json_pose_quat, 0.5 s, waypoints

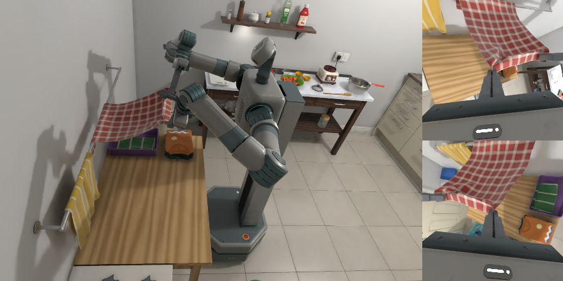R 498 75 531, 23 47 -85, 15 -88 -45, 2. L 491 319 534, 25 -47 -85, -10 -88 46, 2. Base. Camera 486 1224 1238, -14 -75 -65, -99 7 13
{"right": {"position": [0.498, 0.075, 0.531], "rotation": [0.238, -0.961, -0.045, -0.132], "gripper": 0.002}, "left": {"position": [0.491, 0.319, 0.534], "rotation": [0.241, 0.961, -0.019, 0.136], "gripper": 0.002}, "base": [0.000, 0.000, 0.000]}

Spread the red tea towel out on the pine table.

{"right": {"position": [0.427, 0.072, 0.584], "rotation": [0.250, -0.966, -0.031, -0.058], "gripper": 0.000}, "left": {"position": [0.418, 0.316, 0.585], "rotation": [0.250, 0.966, 0.002, 0.063], "gripper": 0.000}}
